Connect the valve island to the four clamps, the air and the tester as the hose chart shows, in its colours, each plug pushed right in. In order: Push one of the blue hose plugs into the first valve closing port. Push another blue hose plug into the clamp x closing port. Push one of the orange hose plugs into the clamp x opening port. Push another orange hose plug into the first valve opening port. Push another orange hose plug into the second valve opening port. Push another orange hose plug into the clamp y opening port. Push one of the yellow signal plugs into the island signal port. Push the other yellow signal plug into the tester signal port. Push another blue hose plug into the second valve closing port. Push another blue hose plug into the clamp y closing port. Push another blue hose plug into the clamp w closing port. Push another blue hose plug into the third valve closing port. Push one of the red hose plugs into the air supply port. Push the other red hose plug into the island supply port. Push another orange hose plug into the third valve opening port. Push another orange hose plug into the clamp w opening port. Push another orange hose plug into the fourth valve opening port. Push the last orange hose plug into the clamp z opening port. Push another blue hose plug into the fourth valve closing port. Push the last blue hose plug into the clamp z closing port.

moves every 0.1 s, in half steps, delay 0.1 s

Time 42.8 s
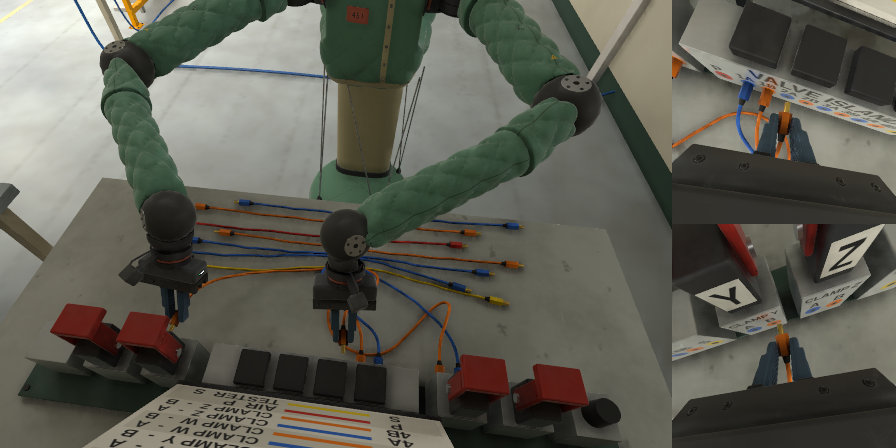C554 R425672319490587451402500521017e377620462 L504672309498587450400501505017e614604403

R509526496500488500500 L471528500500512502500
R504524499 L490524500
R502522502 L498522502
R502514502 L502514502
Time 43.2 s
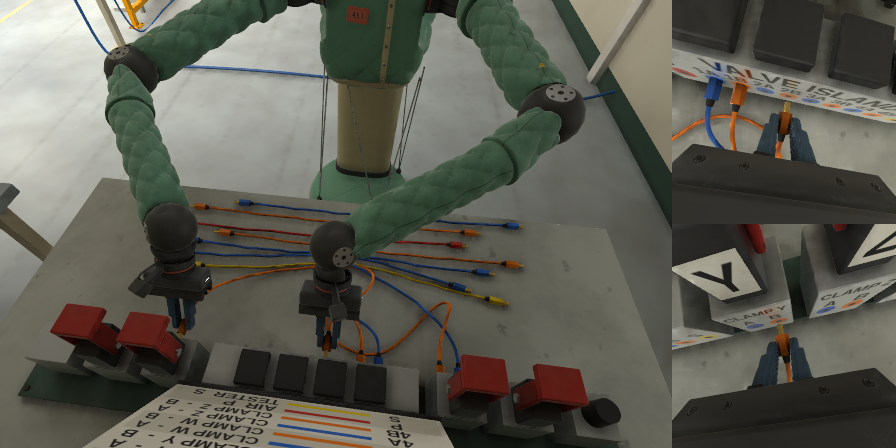C554 R426678318494587451401500513017e378623462 L498679309493587451401500513017e609609403

R502506502 L502506502
hold
hold
hold
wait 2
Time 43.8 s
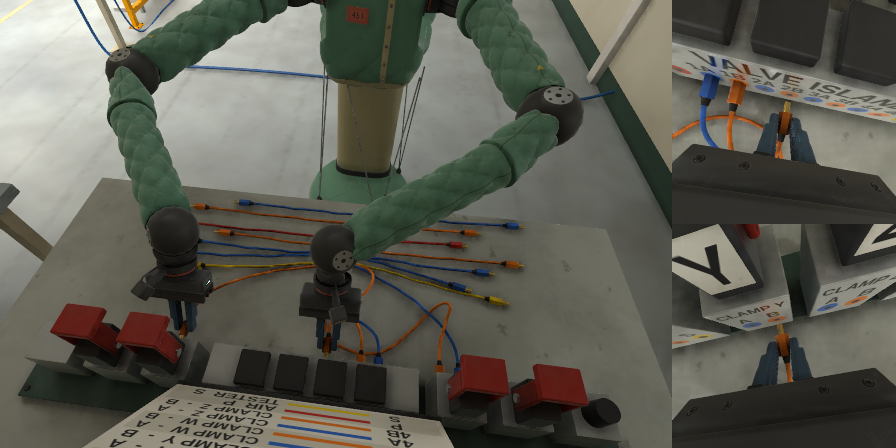C554 R426680318494587451401500513017e378624462 L498680308493587451401500513017e608610403

R505496503
hold
hold
hold
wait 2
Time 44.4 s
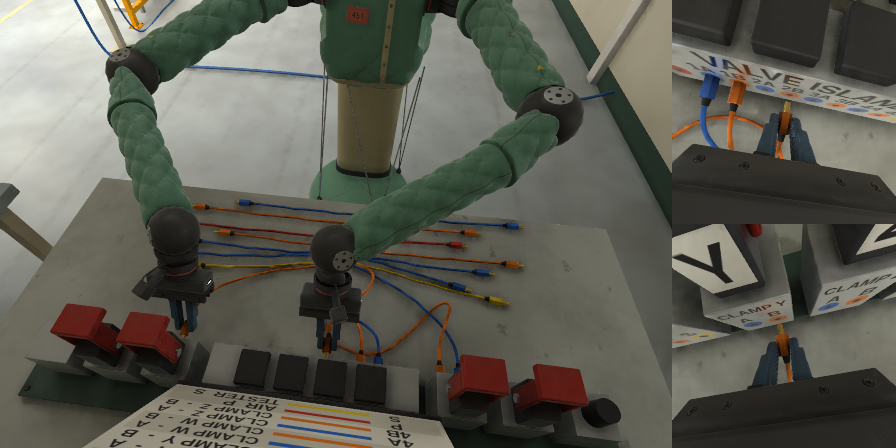C554 R427680318494587451401500513017e378624461 L498680308493587451401500513017e608610403

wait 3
R502494500 L504496499
R502494498 L503496495
R503496495 L500496492
R503496493 L500498492
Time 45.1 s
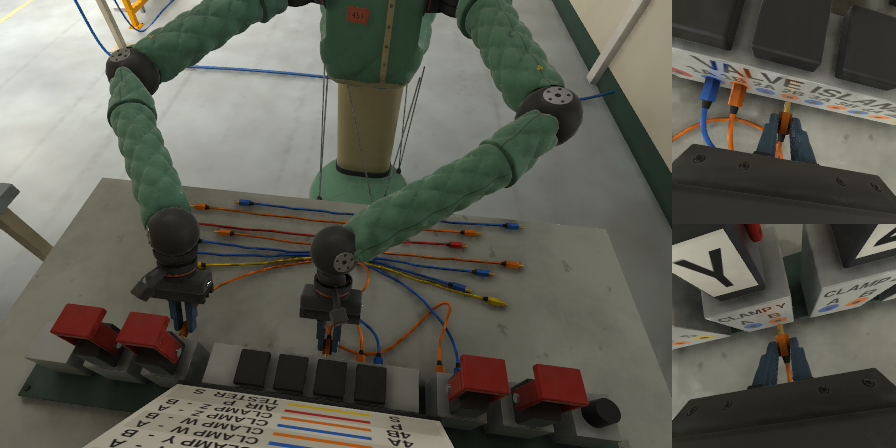C554 R426680317494587451401500513017e378624461 L498680307493587451401500513017e608610403

R501496494 L500498492
R501496494 L501496494
R500496492 L501494494
R500494492 L501496494
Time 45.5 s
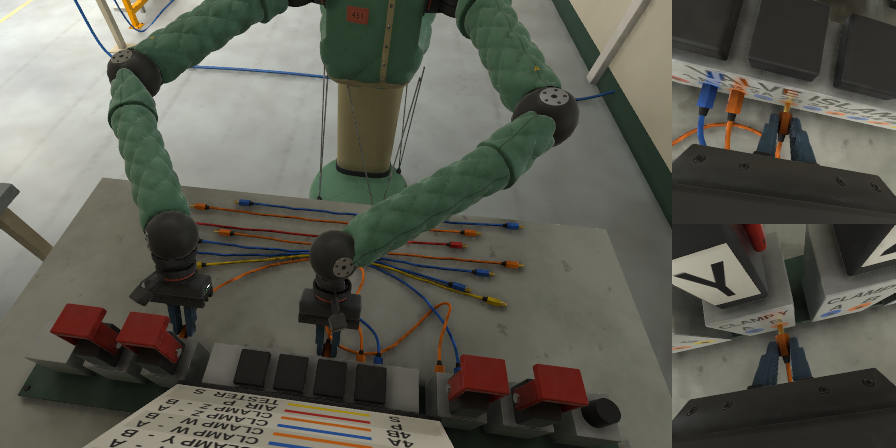C554 R426680315494587451401500513017e380624460 L498681305493587451401500513017e607610403

R500496492 L502496491
R500496492 L502496489
R500496490 L501496487
R500496490 L502496489
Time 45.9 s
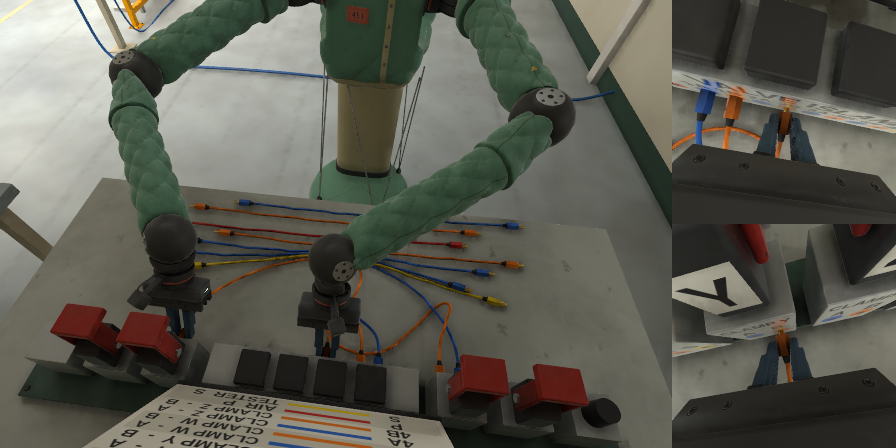C554 R426680314494587451401500513017e381624459 L497681304493587451401500513017e605611402

R499496488 L501496487
R499496486 L501496485
R499496486496500501500 L501496485
hold
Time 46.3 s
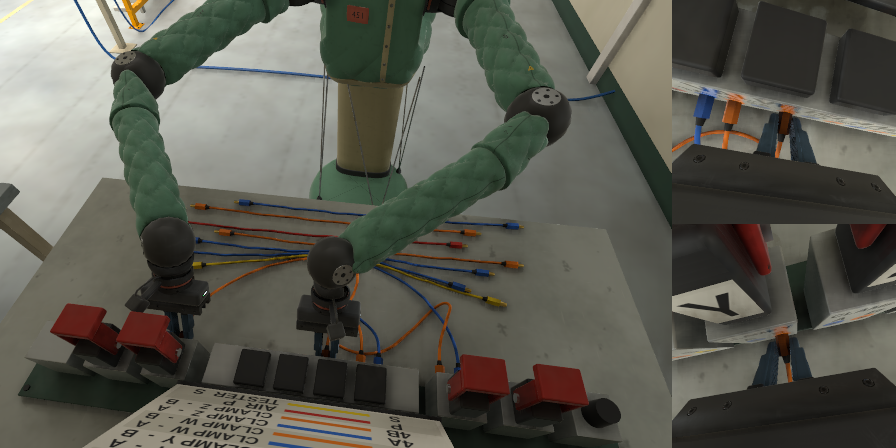C554 R426680312494587452401500513017e383624457 L497681302494587452401500513017e603611402

hold
R501496496 L503496495
R502496500 L502496500
R500496502 L502496502
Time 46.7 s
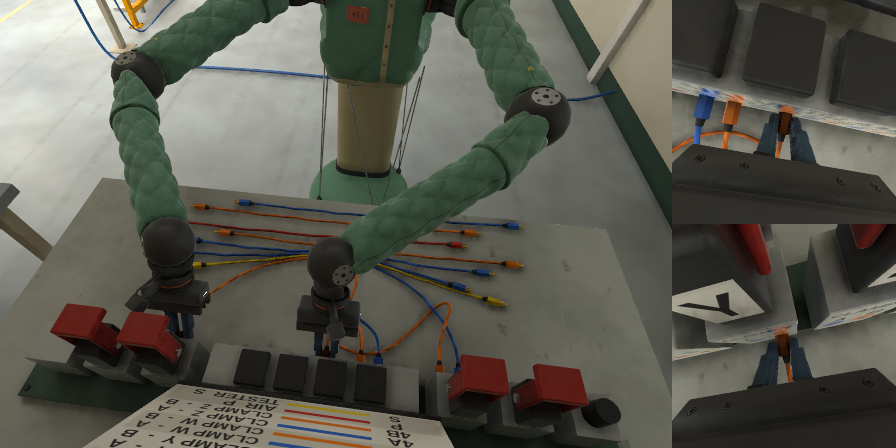C554 R426680312494587451401500513017e383624457 L497681302493587452401500513017e603611402

R501496504 L503496503
hold
R503494503
hold
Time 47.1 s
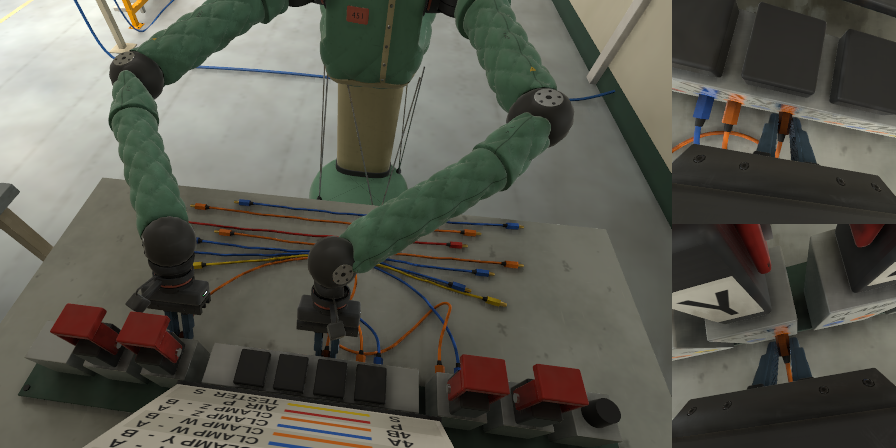C554 R426680312494587450401500513017e382624458 L497681302493587451401500513017e604611402

hold
hold
R503494503500500500514 L503496503500500500514
R503494503500500500507 L503496503500500498507
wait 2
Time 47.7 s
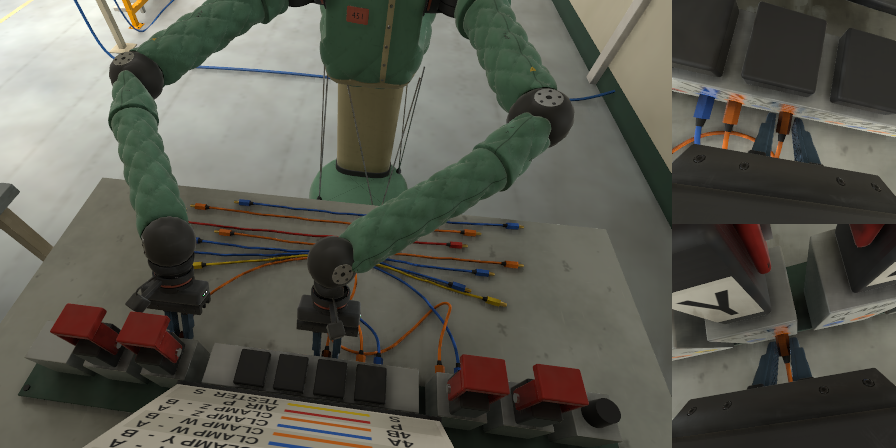C554 R426680312494587450401500513017e382624458 L497681302494587451401500513024e604610402

L503496503
R503490505 L503488505
R502480510 L506480509500498502500
R502468518500506502500 L518468517500494502500
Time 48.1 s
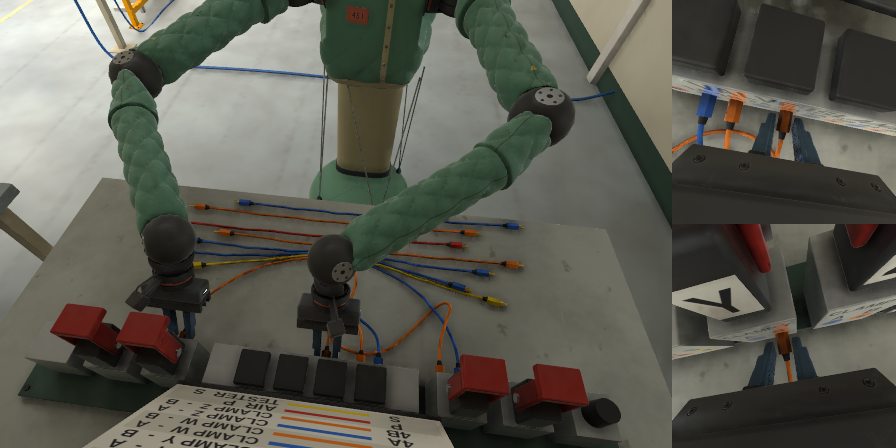C554 R426680313494587450401500513024e381623458 L498680303494587451401501513024e604610402

R502462528500512502500 L532462526500488500500
R500462537500520500500 L553462530500478500500
R494468540500528500500 L570472532500472500500
R497478542500532500500 L582478532500466500500
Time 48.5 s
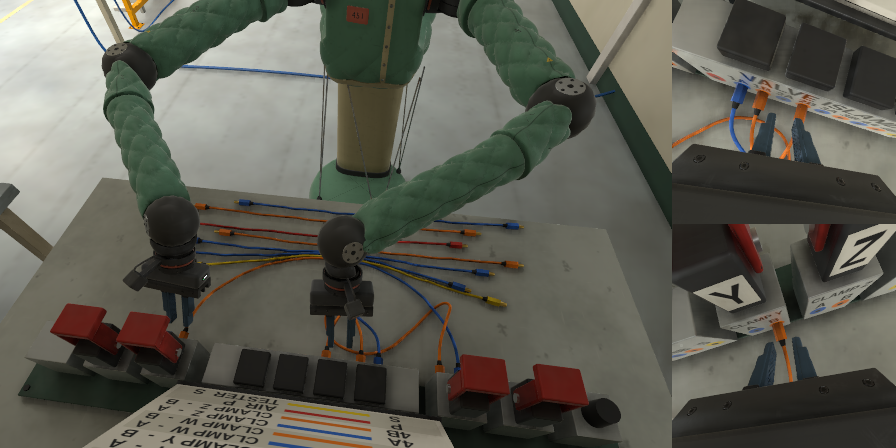C554 R426672319488587451403500525024e378620461 L506672308500587450400500500024e612606403

R495484542500534500500 L588484530500464500500
R493488542500534500500 L590488530500462500500
R494490540500534500503 L588492530502462500503
R495494542500536500500 L588494530502462500500
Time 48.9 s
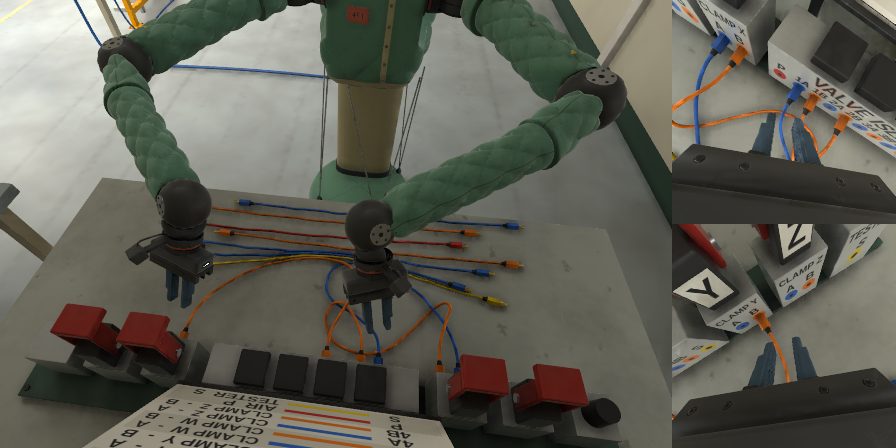C554 R424669328476586456412500548024e375619464 L525669314513586451404499473024e625602406

R495494542502536500504 L589496532500462500504
R495496542502534502500 L591496532500462500500
R495496542500534502500 L590496530502462500500
R495498542500534500500 L588498530502462500500
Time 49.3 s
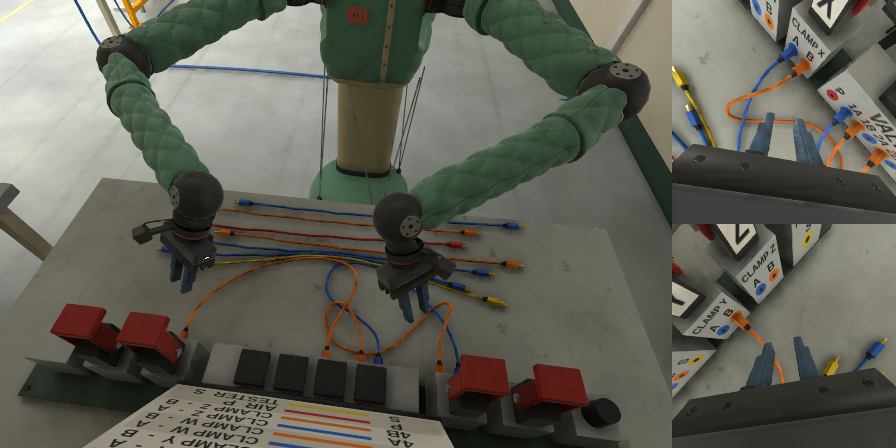C554 R422669337465586464428500570028e374619465 L544669321526587457415499447028e637602409

R493498542500536500500 L591500532500460498500
R495500542500536500500 L591502532500462498500
R495502542500534500503 L588504530502464500503
R495504542502534500500 L588506530502462500500
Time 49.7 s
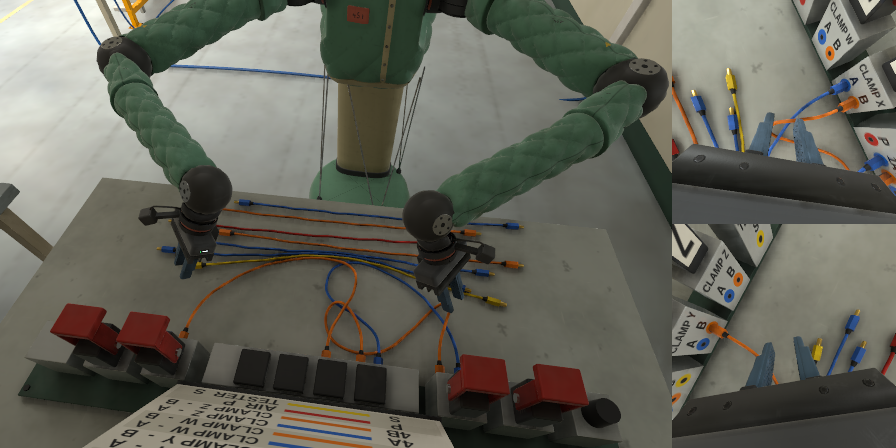C554 R421669346457586474450501587028e373620466 L564670327538586467434500425028e648602413

R495506542502534500500 L588508530500462500500
R494510540500534502500e513526493 L586510531500464500500
R494512538500532502500 L580512530500466500500
R497516533500526500500 L564516523500472500500
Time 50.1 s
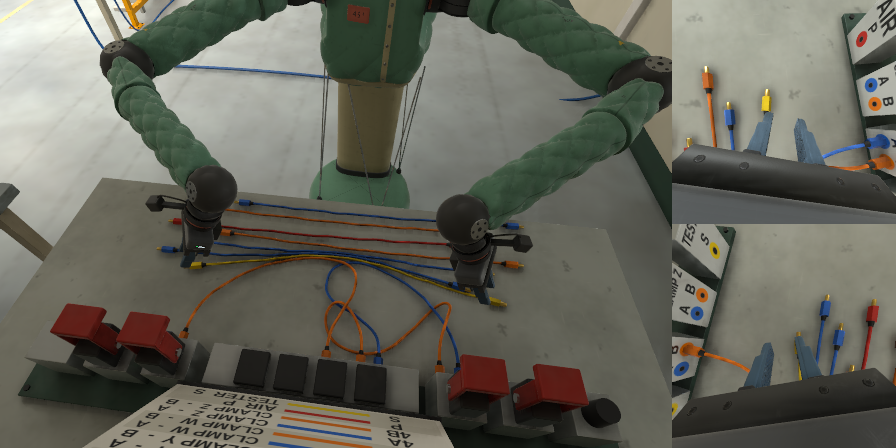C554 R419671354452586485471500596031e373622467 L581672333544587477455500411031e659604419

R497518525500520500500 L549518518502480500500
R497516513500512500500 L527514511502488500500
R497512507 L511512506500494500500
R499506504 L501506504
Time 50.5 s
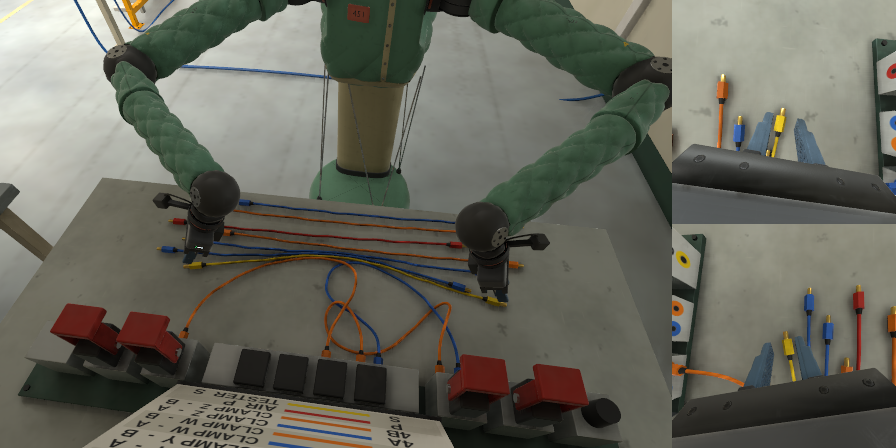C554 R419676359450586493487500599031e373626467 L592676336547587485470500405031e665606422

L498500502
hold
L500498502
R500498502
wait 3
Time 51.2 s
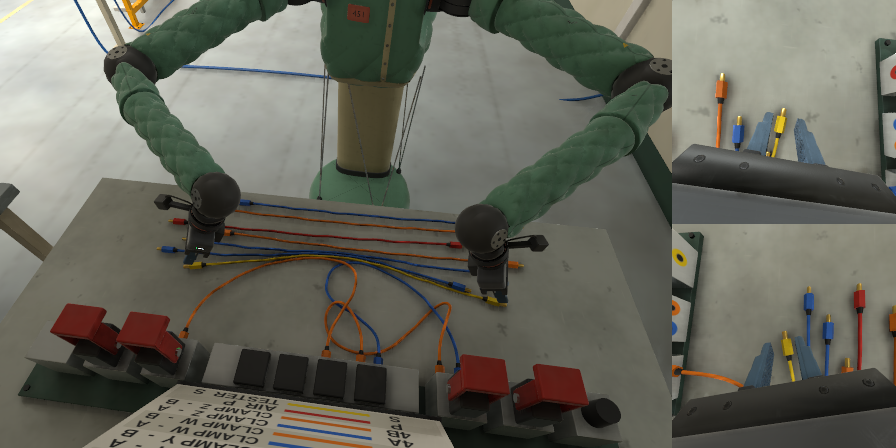C554 R419677359450586493487500599031e373626468 L593677336547587485470500404031e665607422

L498496502
R498498502 L497496503
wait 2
R498496502
hold
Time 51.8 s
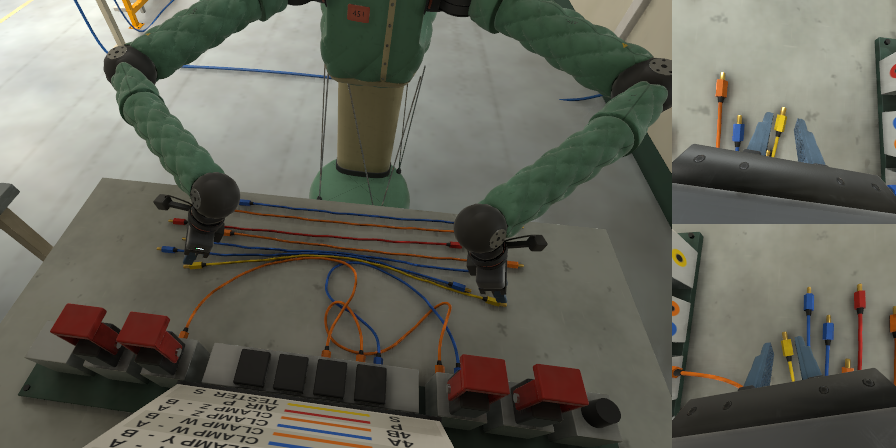C554 R418677359450586493486500599031e373626468 L592677336547587485470500404031e665607422

R500500502500502500500 L500502502
R504512501 L498512502500502500500
R504526501500502500500 L497524503
R502536502500502500500 L497534503500502500500
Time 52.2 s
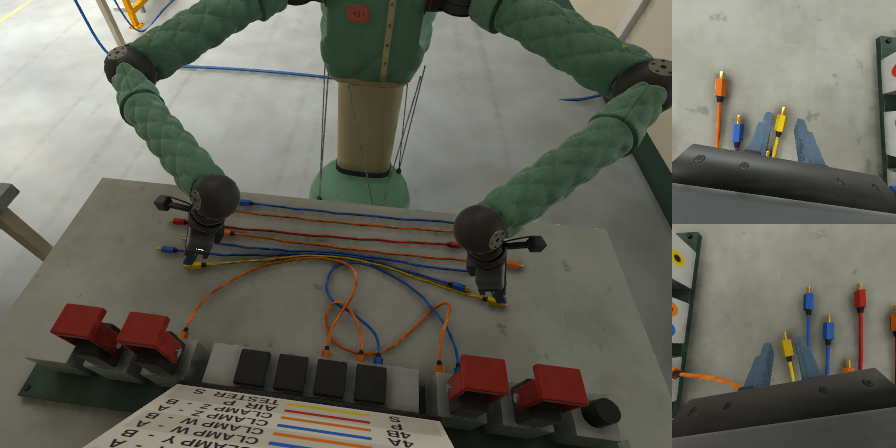C554 R419678359450586494487500599031e373627467 L592679336547587485470500405031e665607422

R502538502500502500500 L499538504
R500534502 L499536504500502498500
R501526504 L500526502
R501516504 L500516502
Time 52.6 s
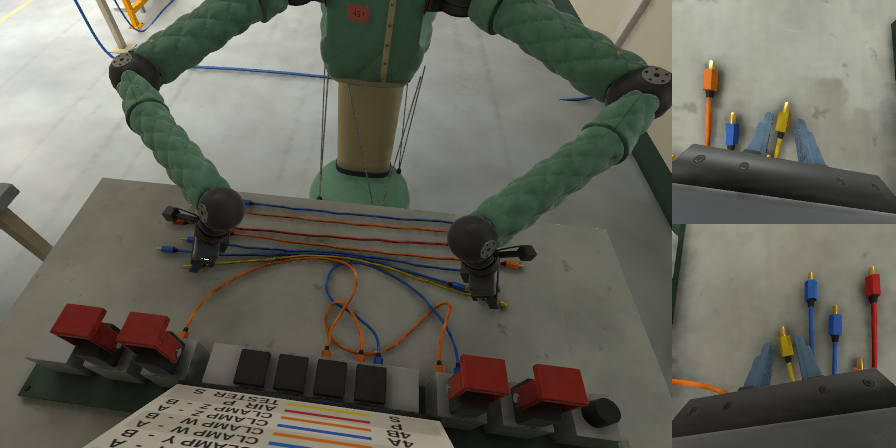C554 R419687359450586494489500599031e375630467 L591687337548587485469500405031e663611422

R500506502 L500506502
hold
R500498502
R500498502500500500469 L498496502500500500469
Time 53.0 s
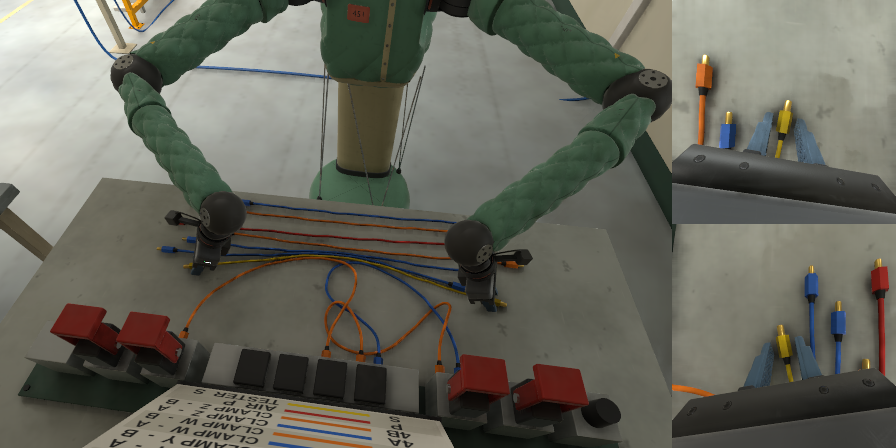C554 R419690359450586494489500599031e375631467 L592690337548586484468500405031e663612422

hold
hold
hold
R500492502 L500492502
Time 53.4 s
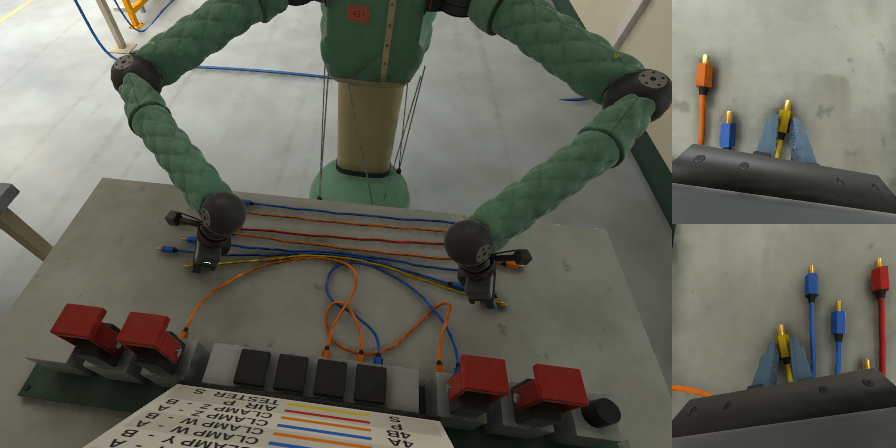C554 R419690359450586495489500599017e375631467 L591690337548586484468500405017e663612422

R498482500 L498484500
R497470497500496500500 L491470498498504500500
R492456490500490500500 L478454490498512500500
R486442481500484500500 L460440484500518500500
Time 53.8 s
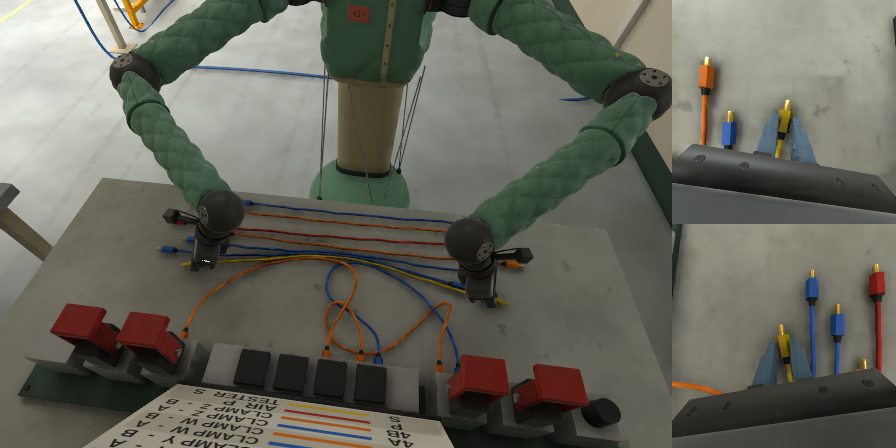C554 R419687359450586494488500599017e375630467 L591688336548586484468500405017e663611421

R481436469500476500500 L442436476502524500500
R476434462500470500500 L428434468500530500500
R473436459498468500500 L423436465500534500500
R475440458498466500500 L417440465500536500500e438474468
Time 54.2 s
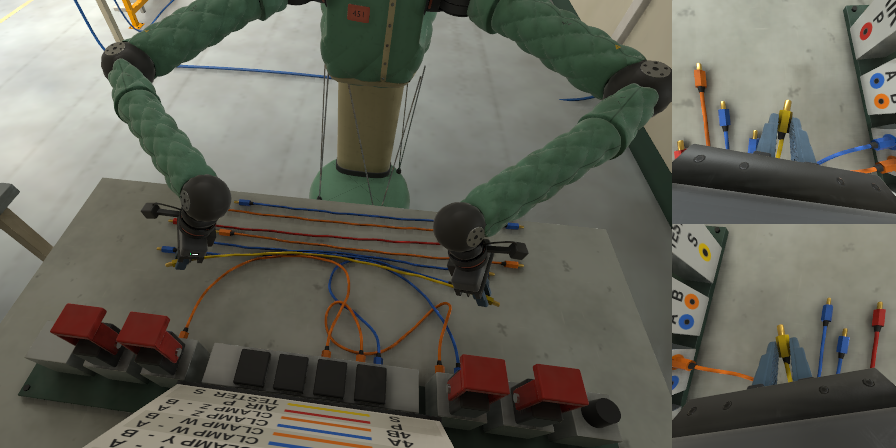C554 R415674352452586486471499596017e373623467 L579674331544587476451500413017e657605418

R476450462500468500500 L414452469498534502500e434478469
R470464465500468500500 L409464474498532500500e430488470
R469480470500468500500 L406480479500532500500
R469486472498470500500 L396486481500532500500
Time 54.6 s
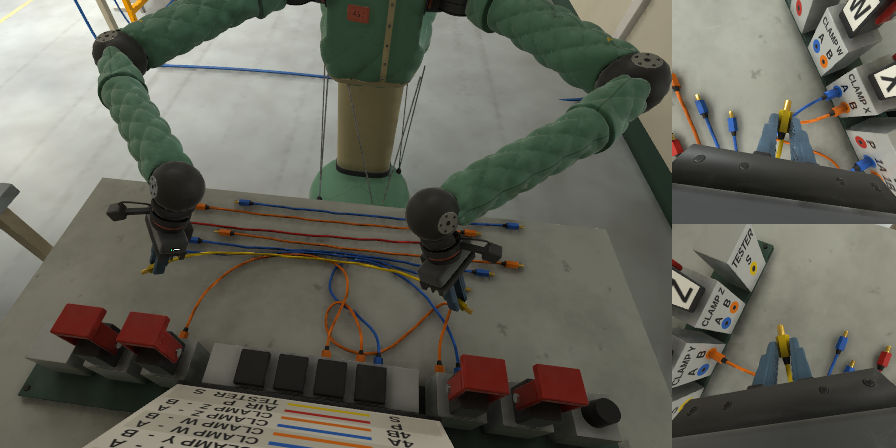C554 R409664343457587474448499585017e370617469 L560664324536586465430500428017e645599412

R470492476498472498500 L398492483498530500500
R470496476500470500500 L397498485498530502500
R470494476500470500500 L397498485500532502500
R472494475500470500500 L399496485500532500500
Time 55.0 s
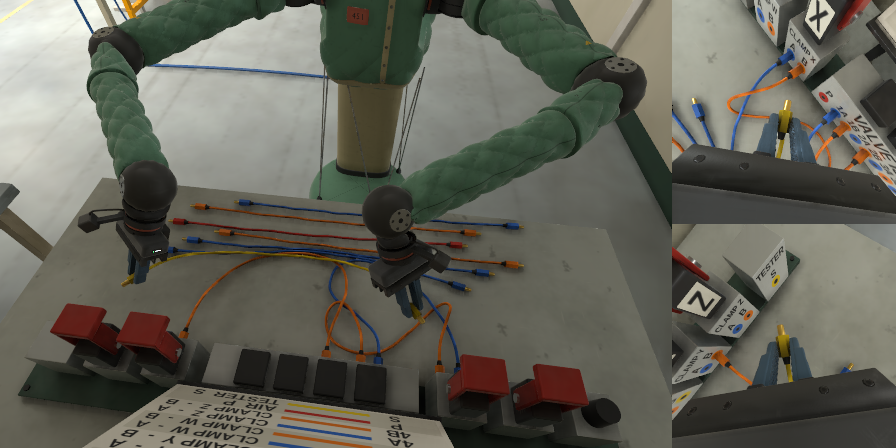C554 R402663338463587466432500573017e368616472 L539663320528586458417500444017e630598407

R472496475498470500500 L399498485498530500500
R471500478498472500500 L395500488498530502500
R470504482500474500500 L396504492500528502500
R470506486500476500500 L396508493500526500500
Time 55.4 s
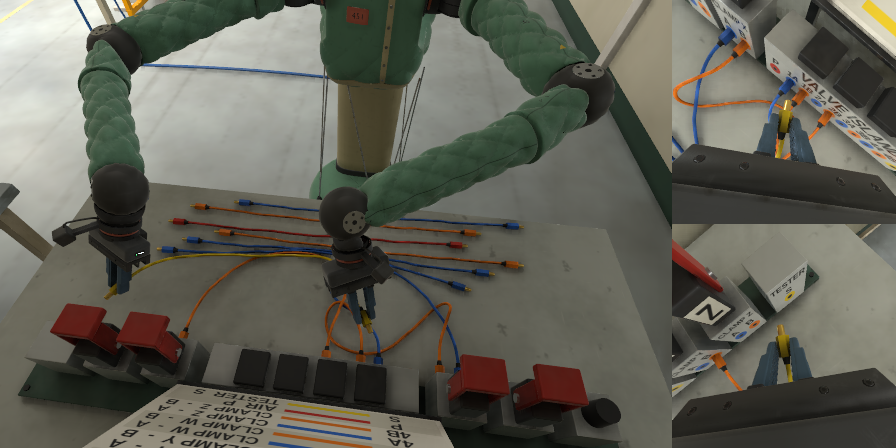C554 R395663332472586458417500556017e366616474 L516663316518587453406500465017e615599404

R473510489500476500500 L399512497498524500500
R474514491500478500500 L400514501498522502500
R474514491498478500500 L398516501500522502500
R474514491498478500500 L398516501500522500500
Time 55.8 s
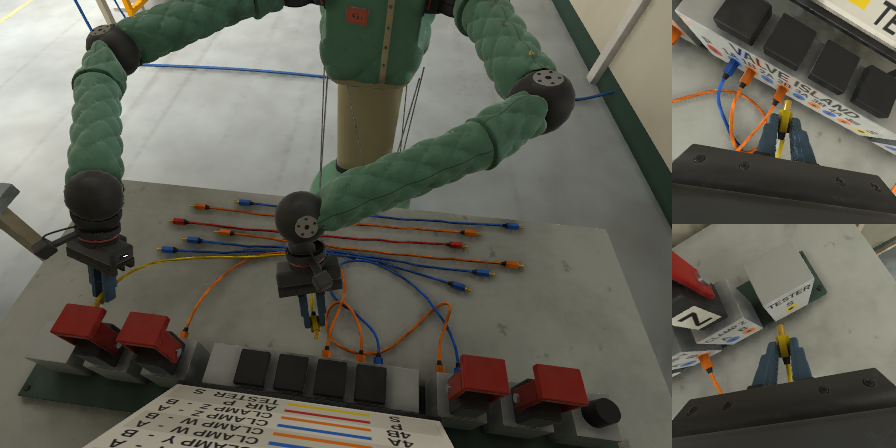C554 R388666328480587454408500539017e364618477 L492666315508587451401500484017e597602402

R472514492500478500500 L396516502498524500500
R472514492500480500500 L404516502498522500500
R478514492500482500500 L415516502500520502500
R483518496500484500500 L431518500500516502500
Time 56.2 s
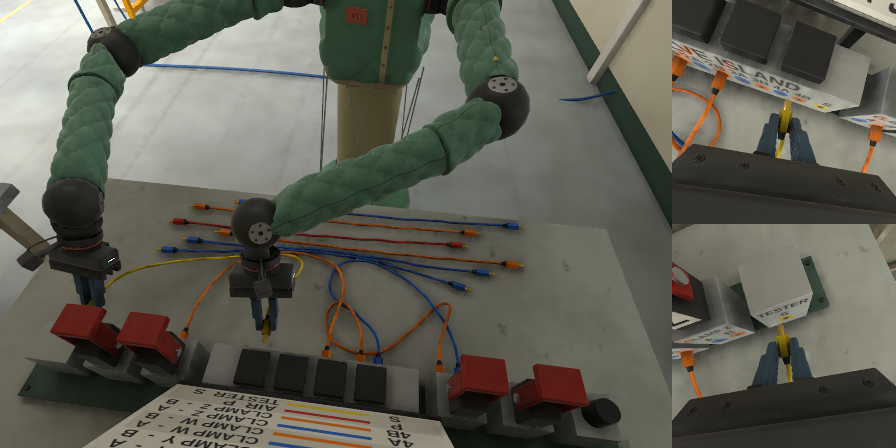C554 R381671325489587451402500522017e363620478 L466671314499587450400501504017e579606403

R489524496500488500500 L451524500498510500500
R493526497 L474528502498506500500
R500522500 L492524502
R502516502 L500518502
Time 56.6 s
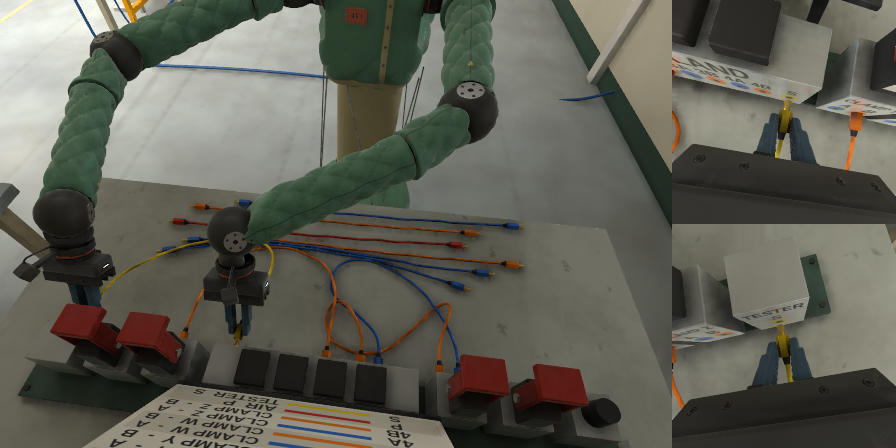C554 R378676324494587451401500513017e364622478 L455676314494587450401501512017e568610404

R502510502 L501510504
R503504503 L502502502
R503500503500498500500 L502498502
R502496502
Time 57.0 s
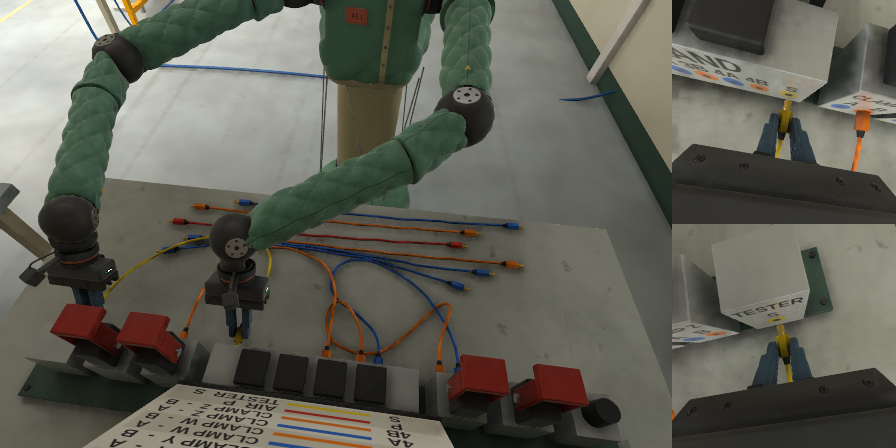C554 R377680324493587451401500513017e364624478 L454680314494587450401500513017e567612404

hold
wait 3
L503496503
R505494503 L505496503
hold
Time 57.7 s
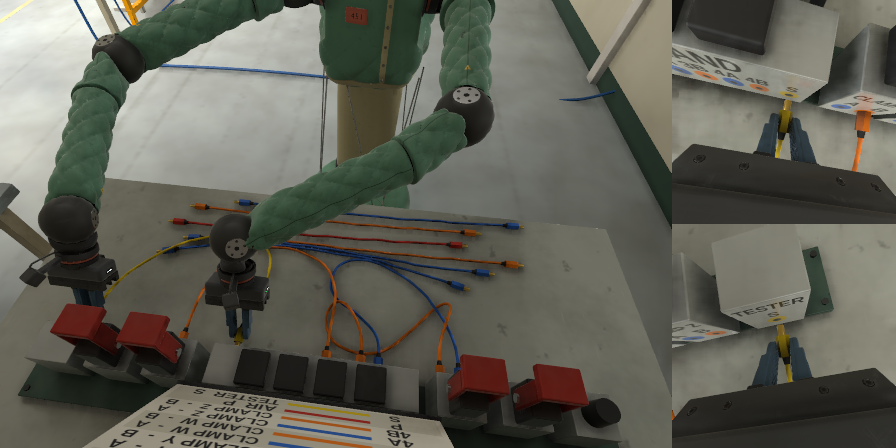C554 R377680324494587451401500513017e364624478 L454680314494587450401500513017e567612404

hold
hold
R502496498 L502496500
R503496493 L503496495
hold
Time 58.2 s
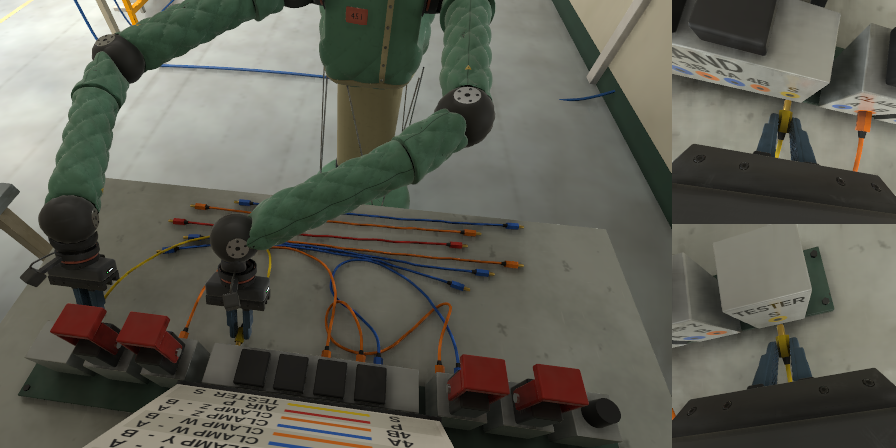C554 R377680324494587451401500513017e364624478 L454680314494587450401500513017e568612404

hold
hold
hold
R502494500 L500496500
R503496495 L500496498
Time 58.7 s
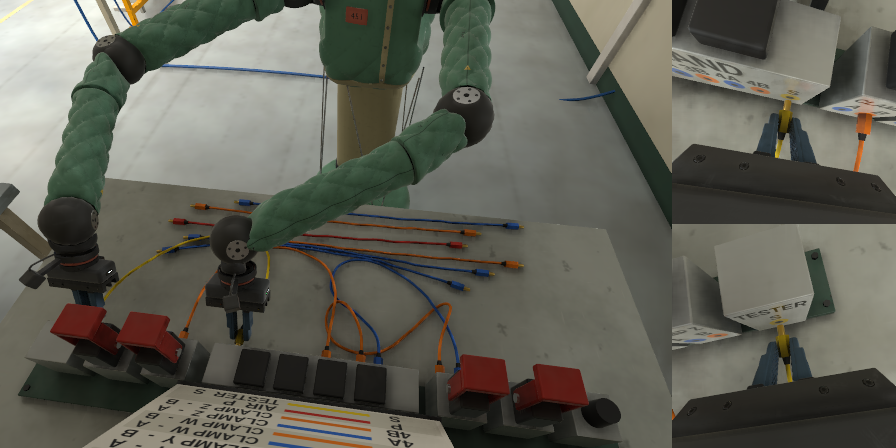C554 R378680323494587451401500513017e365624477 L454680313494587450401500513017e567612404

R503496493 L501496496
R503496493 L503496493
R501494494 L501496494
R501494494 L501496494
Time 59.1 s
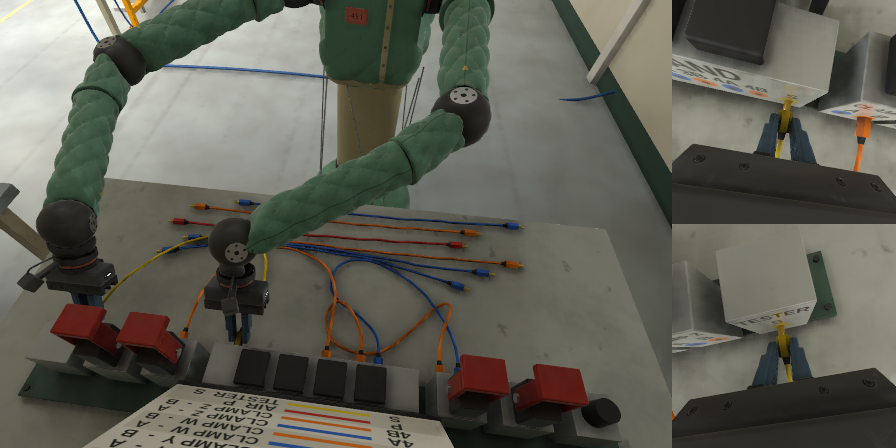C554 R378680321494587451401500513017e366624475 L454680312494587450401500513017e566612405

R502494491 L502496491
R502494489 L502496491
R502494489 L502496489
R502494489 L502496489
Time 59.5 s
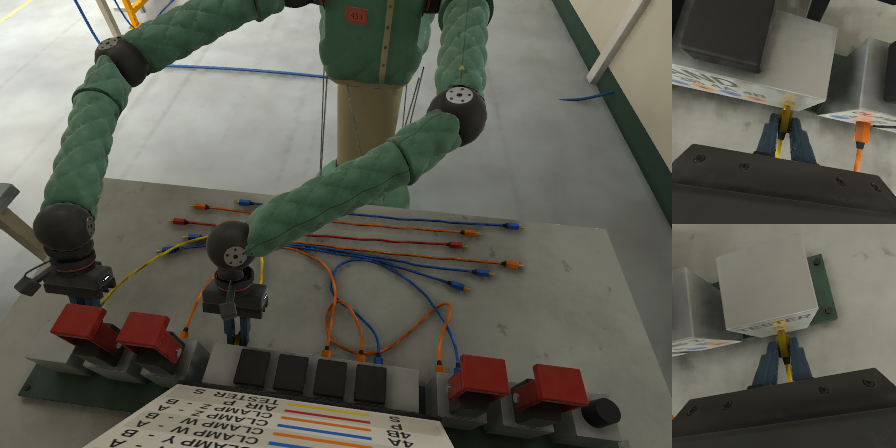C554 R377680320494587451401500513017e367624473 L454680310494587451401500513017e564612405

R501494487 L500496490
R501494485 L501496485
R501496485 L501496485
R501494487 L501496487
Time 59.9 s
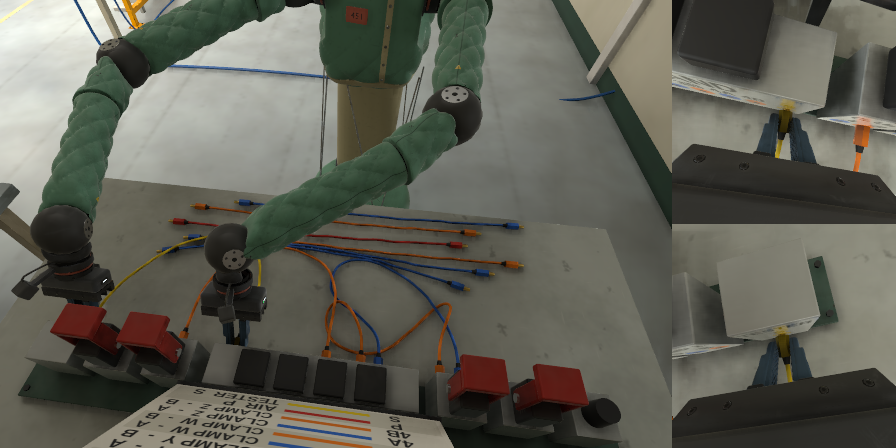C554 R377680318494587452401500513017e369624472 L454680309494587451401500512017e562613406

hold
hold
R503494493 L501496494
R503494497 L502496498
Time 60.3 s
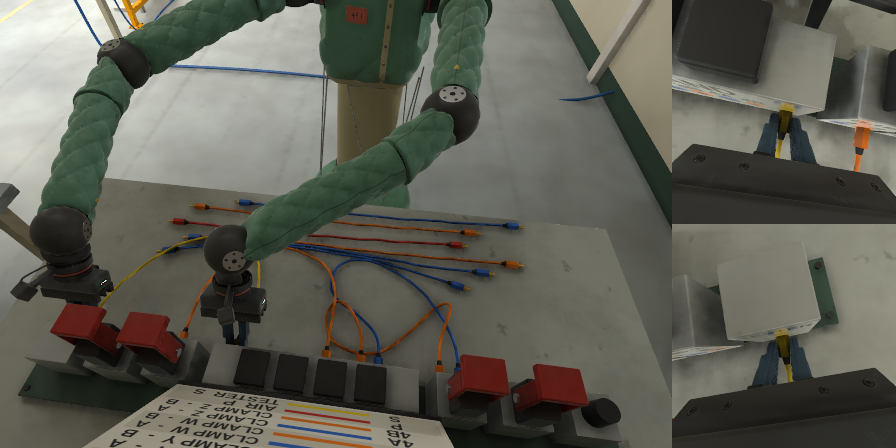C554 R377680318494588452401500513017e370624471 L453680308494587452401500513017e561613406

R502494500 L502496500
R504494501496500501500 L502496502
hold
hold
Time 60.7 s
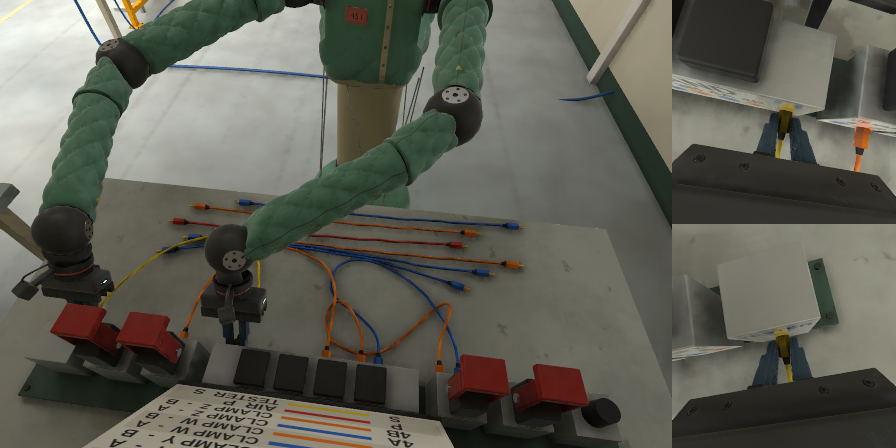C554 R377680318494587451401500513017e369624472 L453680308494587451401500513017e562613405

R503494503500500500500 L503494505
hold
hold
hold
